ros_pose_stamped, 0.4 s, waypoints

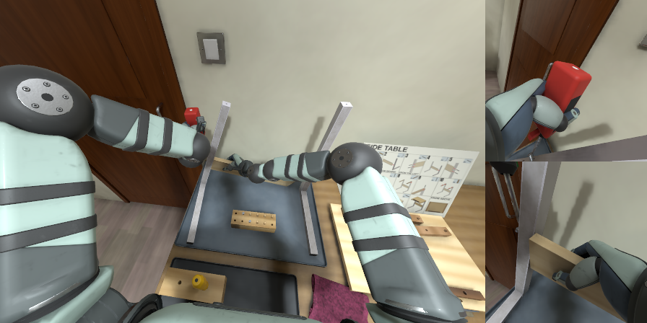R 589 129 154, 6 73 -68, 99 1 10, 10, tips 13 24 104, 18 46 105, 3 47 105, -11 48 102. L 620 209 351, 91 -33 -25, -33 -94 4, 9, tips 17 -26 101, 18 -51 104, 3 -46 100, -10 -53 101. Base. Head 6 48. Camera 134 8 700, 67 6 -74, 10 -100 0
right_pose: {position: {x: 0.5889, y: 0.1291, z: 0.1537}, orientation: {x: -0.629, y: -0.665, z: -0.314, w: 0.252}}
right_gripper: {position: 0.0098}
right_thumb: {thumb_x: 0.0135, thumb_y: 0.0243, thumb_z: 0.1039}
right_index: {index_x: 0.0178, index_y: 0.0459, index_z: 0.1048}
right_middle: {middle_x: 0.0027, middle_y: 0.0474, middle_z: 0.1053}
right_ring: {ring_x: -0.0108, ring_y: 0.0483, ring_z: 0.1016}
left_pose: {position: {x: 0.6197, y: 0.2088, z: 0.3512}, orientation: {x: 0.781, y: -0.120, z: 0.602, w: 0.117}}
left_gripper: {position: 0.0090}
left_thumb: {thumb_x: 0.0174, thumb_y: -0.0264, thumb_z: 0.1005}
left_index: {index_x: 0.0182, index_y: -0.0506, index_z: 0.1036}
left_middle: {middle_x: 0.0030, middle_y: -0.0455, middle_z: 0.1005}
left_ring: {ring_x: -0.0099, ring_y: -0.0528, ring_z: 0.1008}
base: {forward: 0.0000, left: 0.0000, turn_left: 0.000}
head: {pan: 0.097, tilt: 0.835}

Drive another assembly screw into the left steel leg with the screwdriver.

right_pose: {position: {x: 0.5892, y: 0.1291, z: 0.1527}, orientation: {x: -0.632, y: -0.658, z: -0.318, w: 0.255}}
right_gripper: {position: 0.0000}
right_thumb: {thumb_x: 0.0229, thumb_y: 0.0702, thumb_z: 0.0719}
right_index: {index_x: 0.0157, index_y: 0.0218, index_z: 0.0907}
right_middle: {middle_x: 0.0044, middle_y: 0.0316, middle_z: 0.0970}
right_ring: {ring_x: -0.0095, ring_y: 0.0407, ring_z: 0.0982}
left_pose: {position: {x: 0.6171, y: 0.2155, z: 0.3548}, orientation: {x: 0.782, y: -0.120, z: 0.601, w: 0.117}}
left_gripper: {position: 0.0000}
left_thumb: {thumb_x: 0.0202, thumb_y: -0.0615, thumb_z: 0.0825}
left_index: {index_x: 0.0152, index_y: -0.0194, index_z: 0.0885}
left_middle: {middle_x: 0.0032, middle_y: -0.0432, middle_z: 0.0994}
left_ring: {ring_x: -0.0090, ring_y: -0.0478, ring_z: 0.0993}
